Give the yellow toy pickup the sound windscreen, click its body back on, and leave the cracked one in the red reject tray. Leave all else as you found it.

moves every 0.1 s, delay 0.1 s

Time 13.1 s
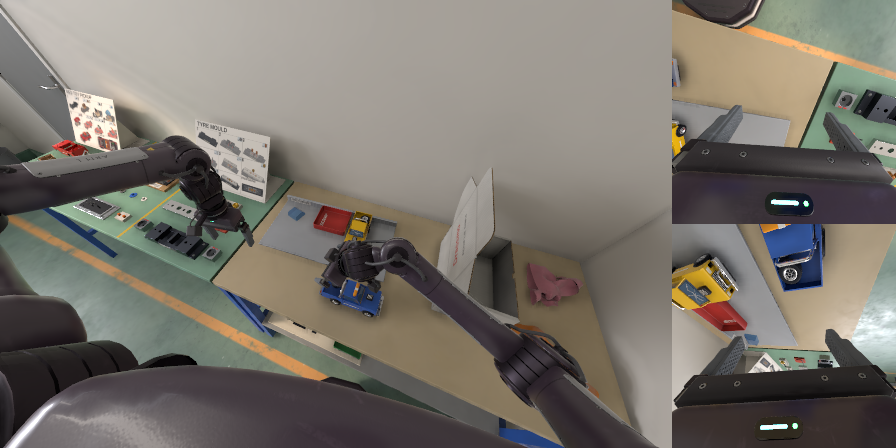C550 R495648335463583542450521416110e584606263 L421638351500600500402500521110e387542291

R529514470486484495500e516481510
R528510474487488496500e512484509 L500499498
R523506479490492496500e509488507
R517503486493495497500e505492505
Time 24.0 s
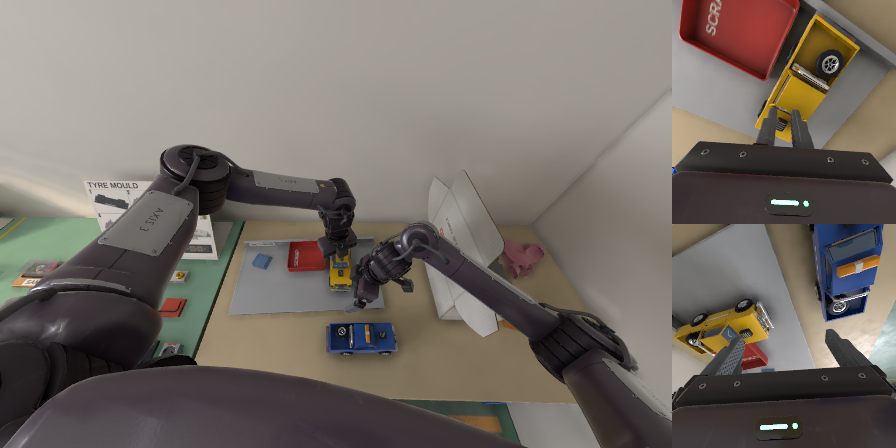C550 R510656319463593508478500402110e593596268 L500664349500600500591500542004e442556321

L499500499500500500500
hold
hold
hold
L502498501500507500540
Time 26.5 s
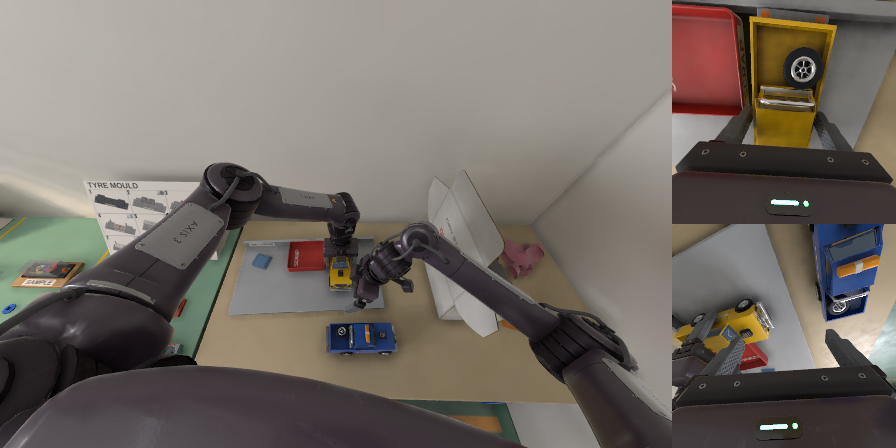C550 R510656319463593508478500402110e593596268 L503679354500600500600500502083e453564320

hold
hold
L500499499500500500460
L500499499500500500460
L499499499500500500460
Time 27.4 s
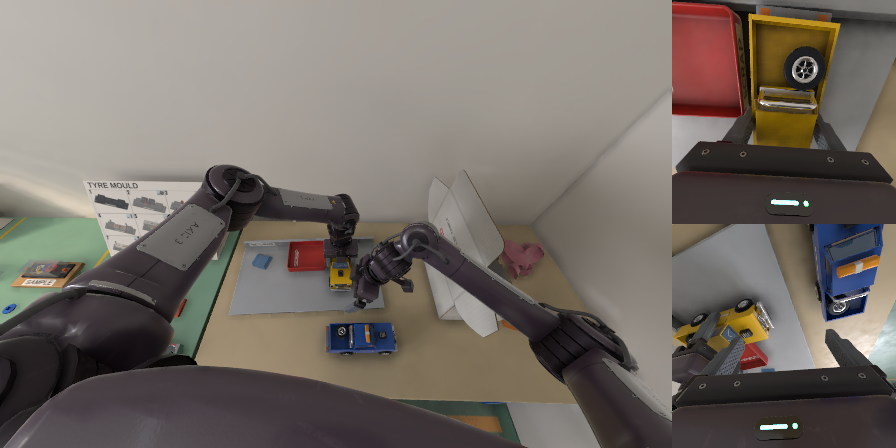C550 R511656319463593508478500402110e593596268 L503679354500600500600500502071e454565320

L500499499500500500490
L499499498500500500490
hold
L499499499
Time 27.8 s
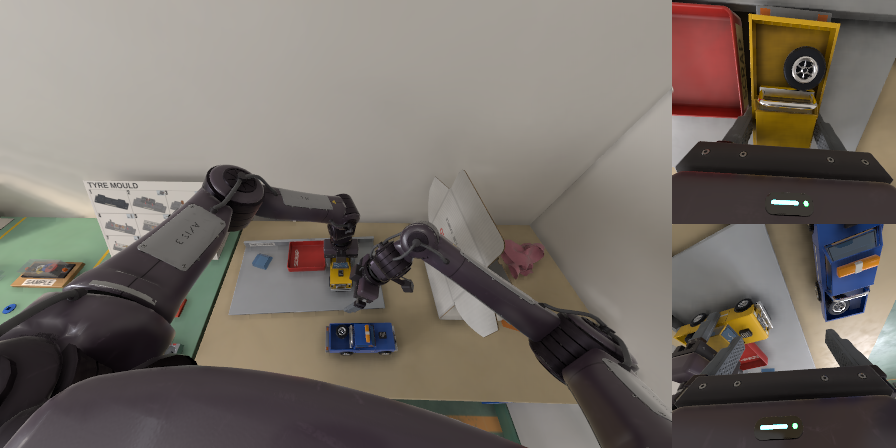C550 R511656319463593508478500402110e593596268 L503679354500600500600500502071e454565319

hold
hold
hold
L500493498
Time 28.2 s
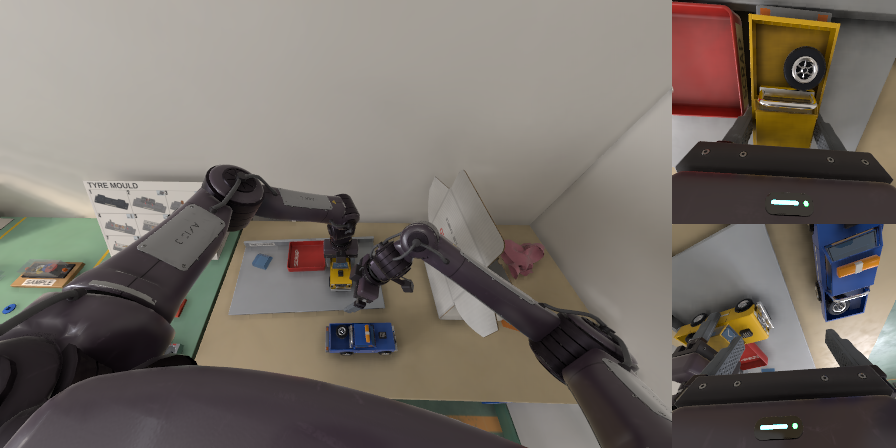C550 R510656319463593508478500402110e593596268 L503679354500600500600500502071e454565319

L500486496
L499478496
L499474496500499500500e494484503
L499472496500495500500e493482502
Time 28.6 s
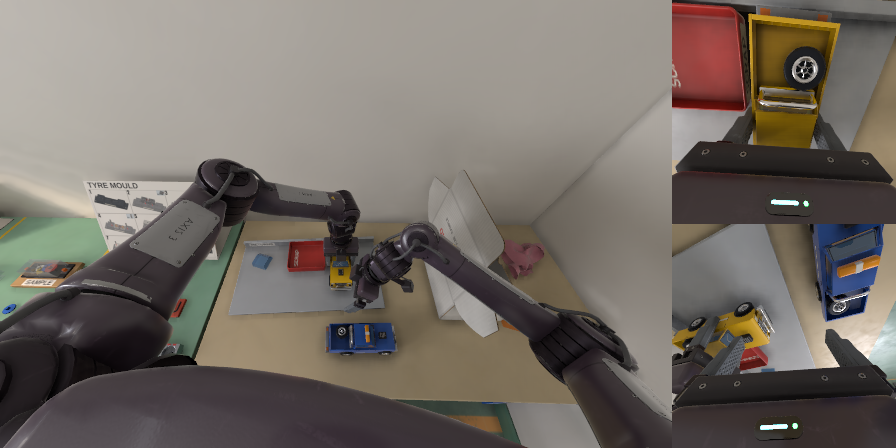C550 R510656319463593508478500402110e593596267 L503674353500600500600500502071e451561320

L496475494500489500500
L494484490500479500500
L492494485500469500500
L491499482500463500500
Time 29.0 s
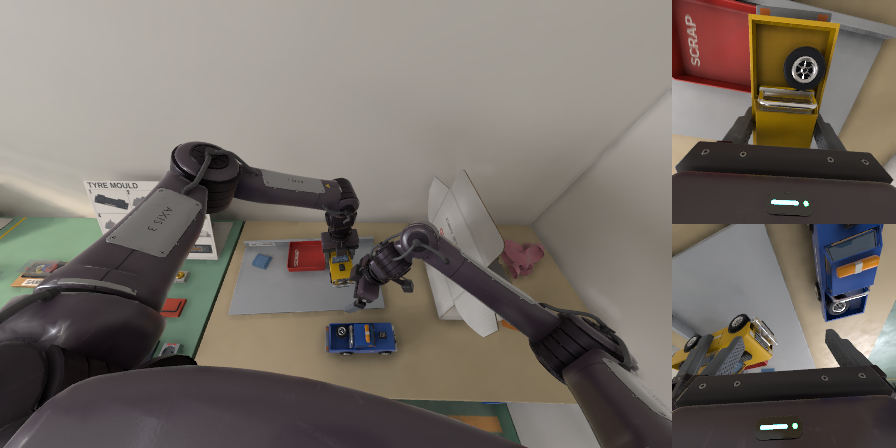C550 R510656319463593508478500402110e593596268 L502664350500600500598500520071e445555321

L490499481500461500500
L490499481500460500500e483510497
L490500482499460500500e486510497
L491499482499460499500e484510496
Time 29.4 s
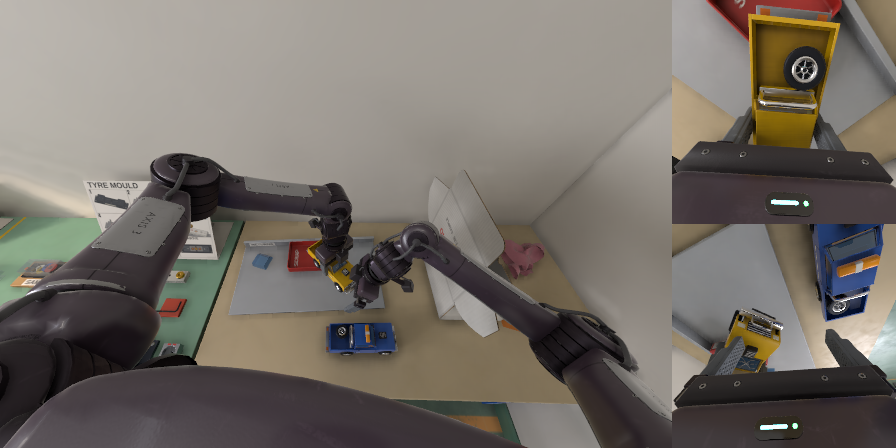C550 R511656319463593508478500402110e593596267 L498665343500600501570500571071e437560320

L491499482500461500500e485509496
L492500483500465500500e488509496
L493504486500471500500e491509496
L495515491500480500500
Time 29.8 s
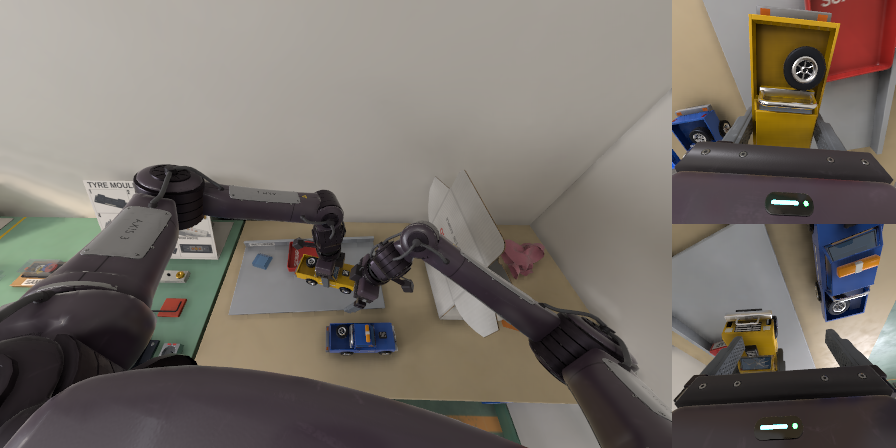C550 R511656319463593508478500402110e593596268 L494665336500600500519500598071e429564318

L498525495500490500500
L499526497500496500500
L500521498
L500515499
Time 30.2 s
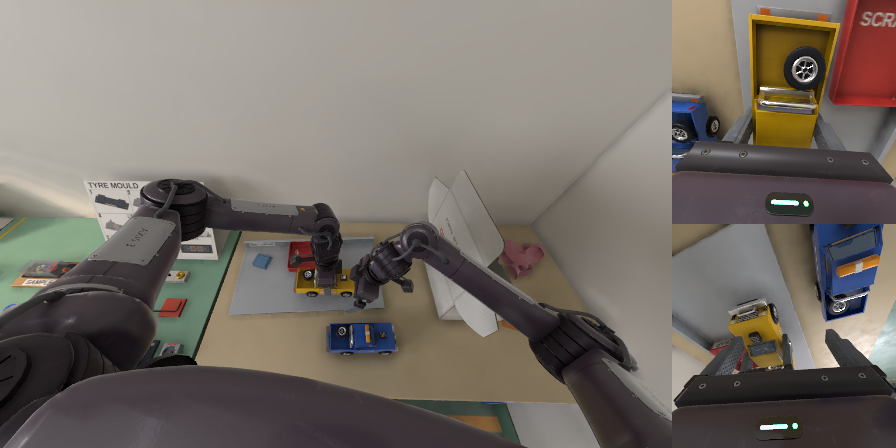C550 R511656319463593508478500402110e593596268 L493674333500600500499500600071e429570317

L500510499500500500523
L500505499
L500501499
hold
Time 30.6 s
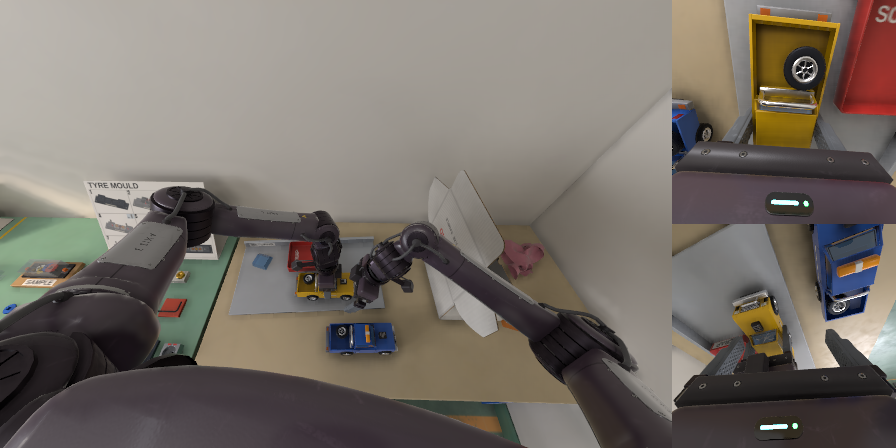C550 R511656319463593508478500402110e593596268 L493680333500600500499500600071e431573316

hold
hold
hold
hold
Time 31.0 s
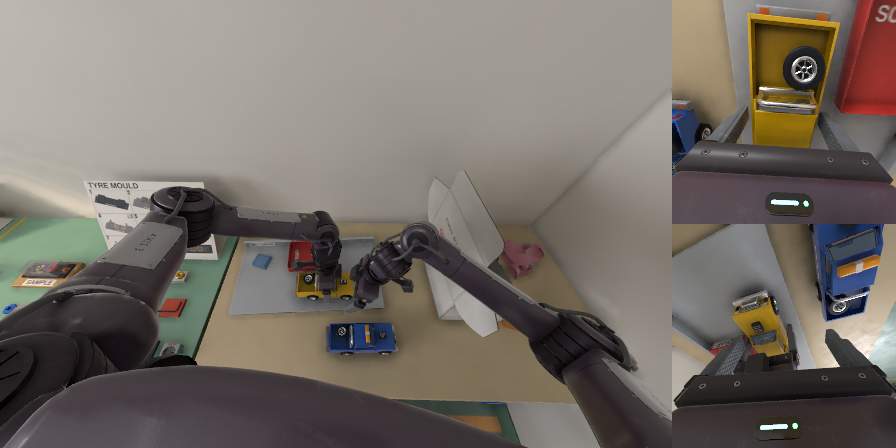C550 R511656319463593508478500402110e593596268 L493680333500600500499500600094e431573316

L500489499
L500479499
L500468499
R498499499500500500490 L496464498500500499500e487481502
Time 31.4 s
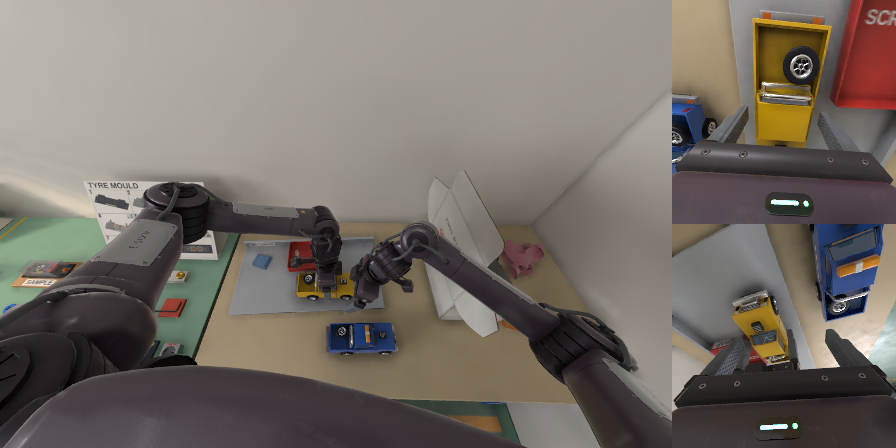C550 R511656319463593508478500402110e593596268 L493674333500600500499500600094e429571316

R491498503500498500500e494495511 L485471499500500496500e473482496
R480498507500496500500e487487522 L471482499500500492500
R463497515500493500500e474480534 L458489499500500488500
R450496521500491499500e457481538 L449491499500500485500
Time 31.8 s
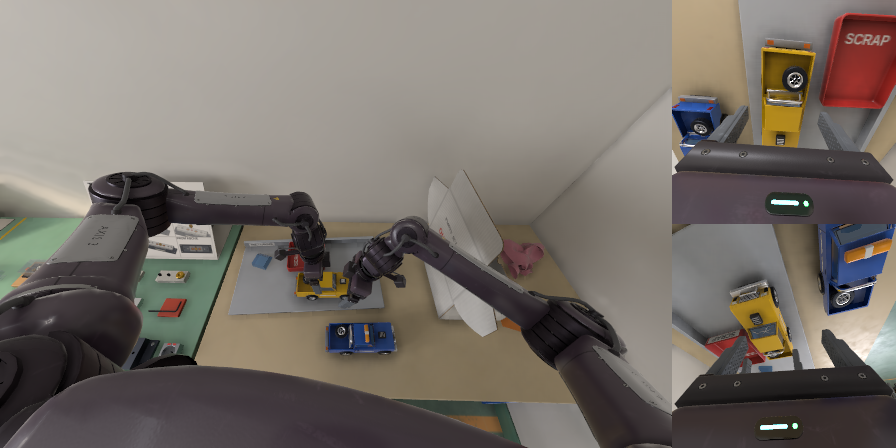C550 R504655322463593506483500401100e590594272 L484662333509600501499500600094e416564314

R444496523501490499500 L446491498500501484500
R444499520501490500500 L449491498500501485500
R453506514500492501500 L458492498500500487500
R464513508500496501500 L469495499500500489500
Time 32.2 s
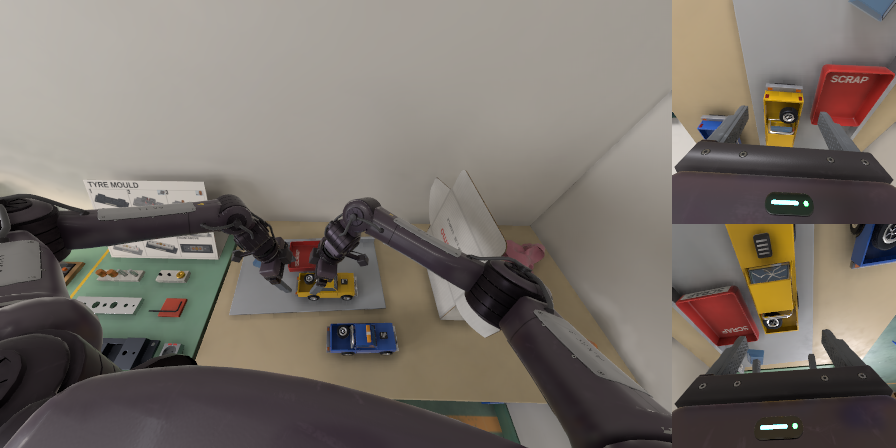C550 R479656332463593500499500400100e565586288 L461658333534594501500500600094e387558290

R478514503501498500500 L486505499500500492500
R488510500 L500513500500500495500
R496505500 L507514499500500497500
L509510499
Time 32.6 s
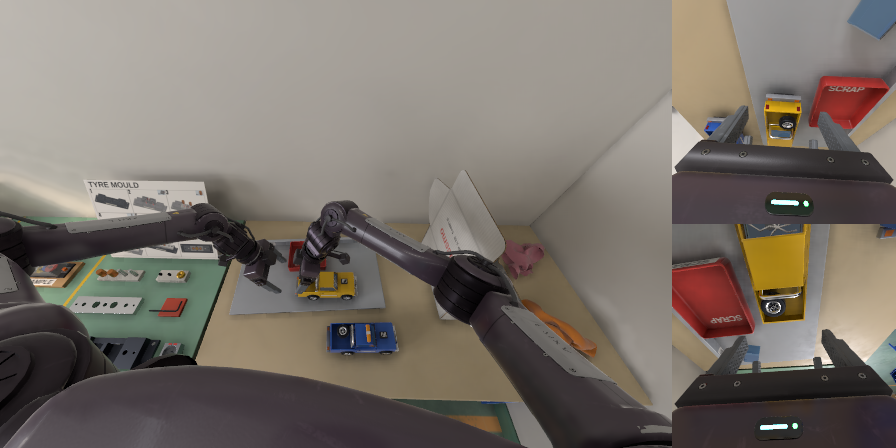C550 R471660333463593500501500400100e556586288 L457662333542591500500500600094e384559286

R501500498 L506505498
hold
hold
hold
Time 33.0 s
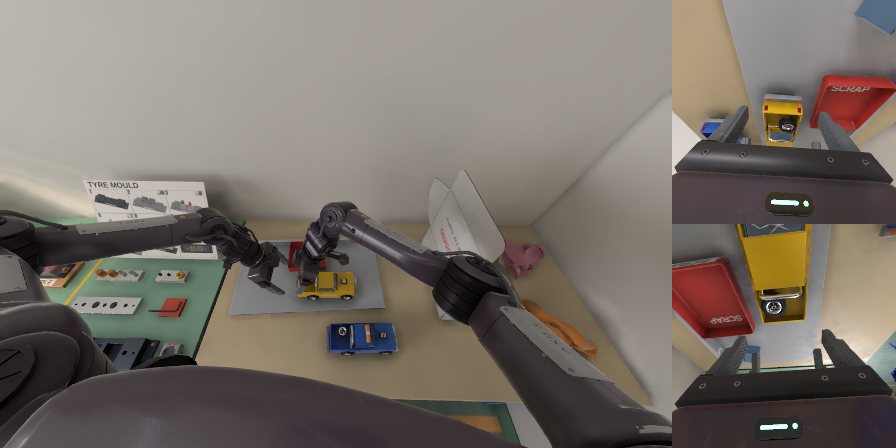C550 R471661333463593500501500400100e555586288 L459664333543590500500499600094e385560287

hold
hold
R502499498 L502499499
R502498497
hold
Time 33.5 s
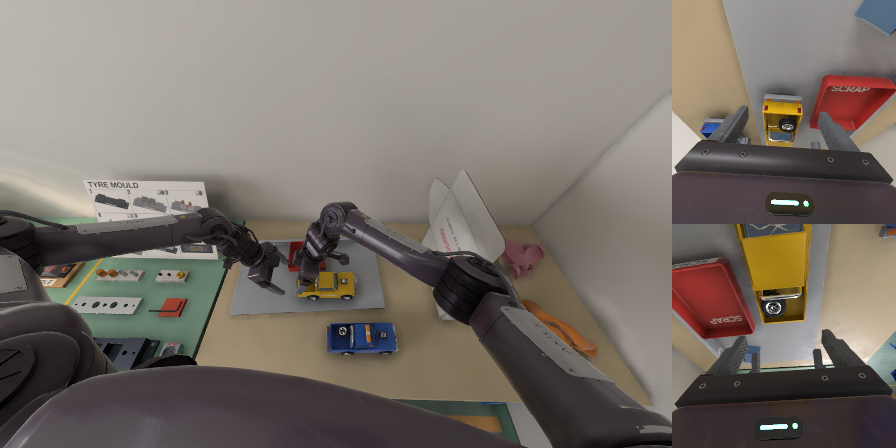C550 R471661333463593500501500400100e556586288 L459664333543590500500500600094e385560287

L501499499
hold
hold
R501506499500500501494 L504505499500499500496
R502514499 L508513498
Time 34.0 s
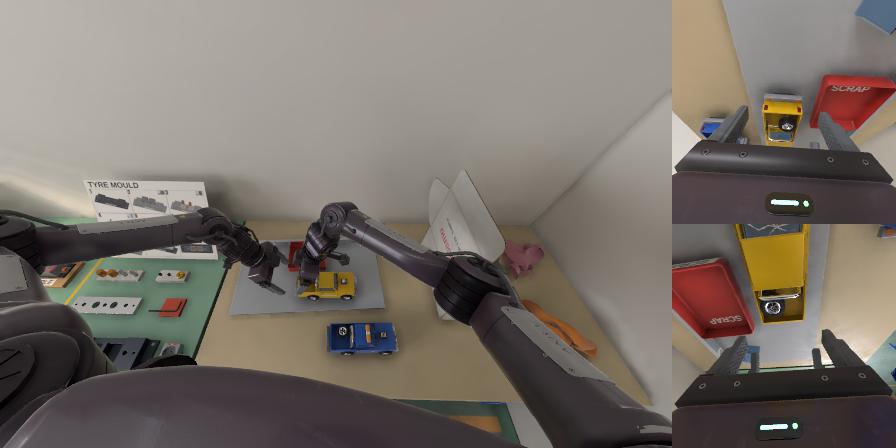C550 R471662333462593500501500400100e556586288 L460665333543590501499500600094e385561288

R502523499 L510522498499500501500
R501528500 L511528499e515512516
R501529499500500500500 L510529499e515513514
R501526498 L507526499e513514510
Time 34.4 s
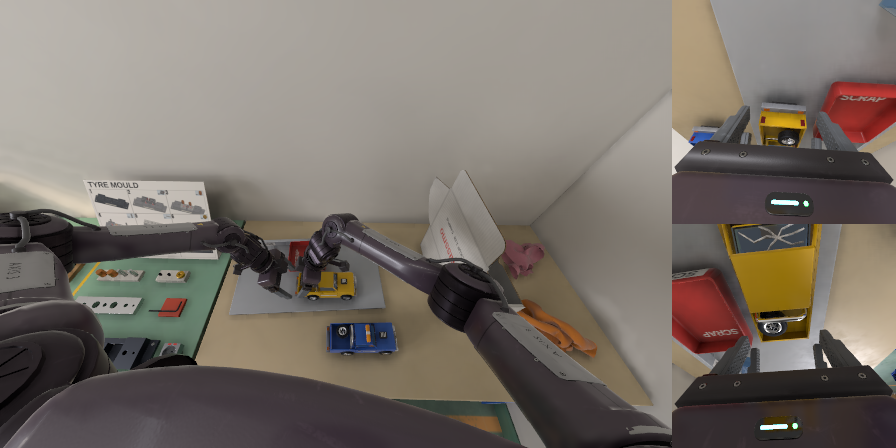C550 R472672333462593499501500400094e553589286 L463675333542591499499501600090e389564293

R501518498 L505519498e510510507
R500511498 L503511498e507506505
R501504499 L502505499
hold
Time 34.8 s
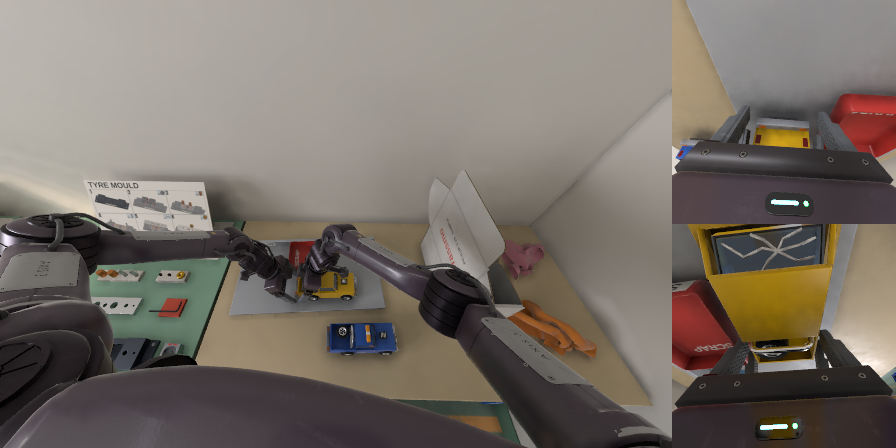C550 R471680333462593499501500400094e549591285 L465683333542591500499501600090e393569296

L501499499
R501499499500500500460 L501498499501499500460
R501499499500500500460 L501499499501499500460
R500499498500500500460 L500499498500500500460
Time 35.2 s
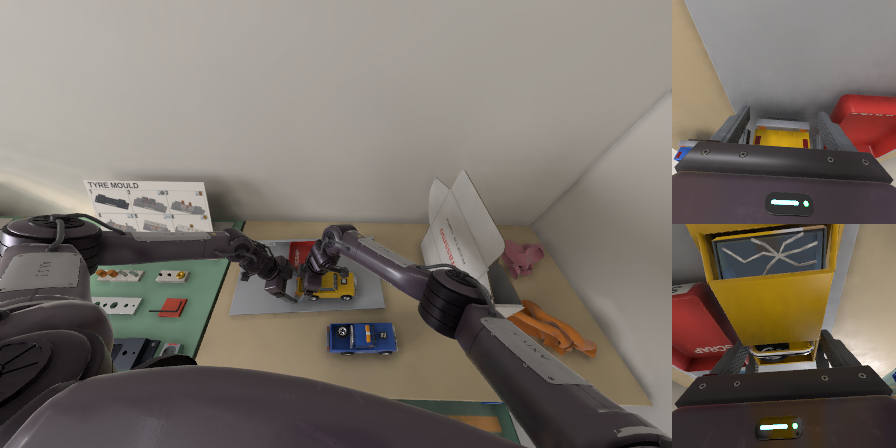C550 R472680333462593499501500400090e549591285 L465683333542591501498500600090e393569295

R500499498500500500460
R501499498500500500460 L501499499500500500460
R502499499500500500490 L501499499500500500460
R501499499500500500490 L501499499500500500490
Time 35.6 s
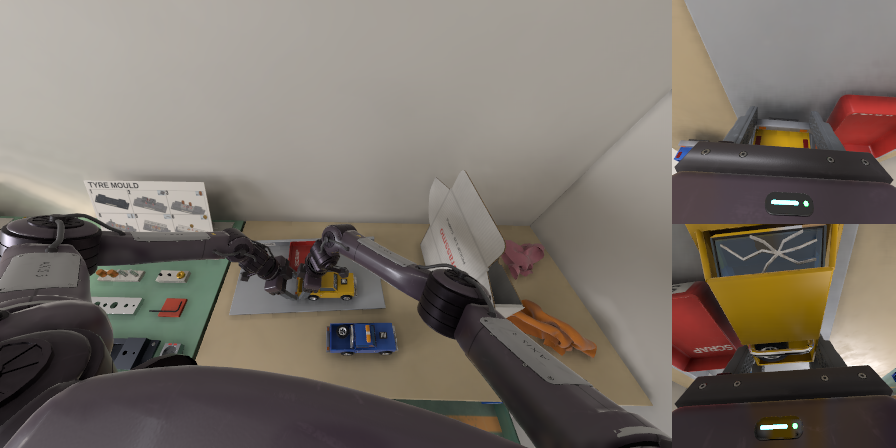C550 R472680333462593499501500400071e549591285 L465683333542591501499500600070e393569296

R501499499500500500490 L501499499500500500490
L501499499500500500490
hold
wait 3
R501496498
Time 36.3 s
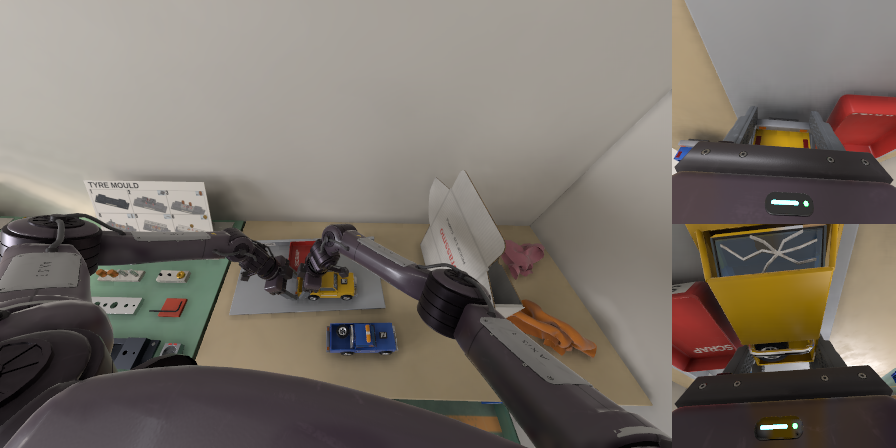C550 R472680333462593499501499400071e549591285 L465683333542591500499500600070e393569296

R501493498
R500491498
R499489498 L499501498
R500489498
